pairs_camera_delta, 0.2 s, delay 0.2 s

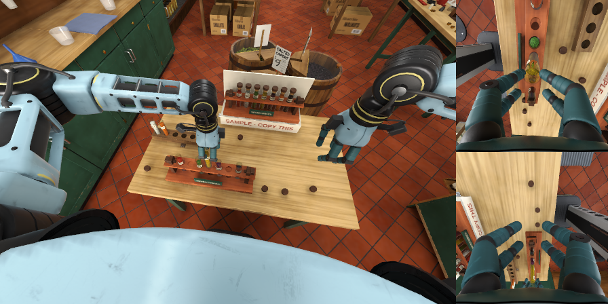R 270 -3 437, 0 51 86, -17 85 -50, 30, tips 19 -23 131, 19 23 131, -19 23 131, -19 -23 131. L -58 -1 556, 0 53 85, 13 -84 53, 20, tips 19 18 131, 19 -17 132, -19 -26 131, -19 26 131. Base. Head 9 59. Camera 687, 0 -51 -86

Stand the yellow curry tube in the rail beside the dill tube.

R: position x=+0 y=+0 z=+0 rotation rx=+0.0 ry=+0.1 rz=+0.0 grip=-1 thumb thumb_x=+0 thumb_y=+0 thumb_z=+0 index index_x=+0 index_y=+0 index_z=+0 middle middle_x=+0 middle_y=-1 middle_z=-1 ring ring_x=+0 ring_y=+0 ring_z=-1 | L: position x=+0 y=+7 z=+12 rotation rx=+0.0 ry=-0.1 rz=-0.2 grip=-15 thumb thumb_x=+0 thumb_y=-7 thumb_z=-2 index index_x=+0 index_y=+12 index_z=-4 middle middle_x=+0 middle_y=+0 middle_z=+0 ring ring_x=+0 ring_y=+0 ring_z=+0 | base forward=+0 left=+0 turn_left=+0.0 | head pan=+0.1 tilt=+0.0
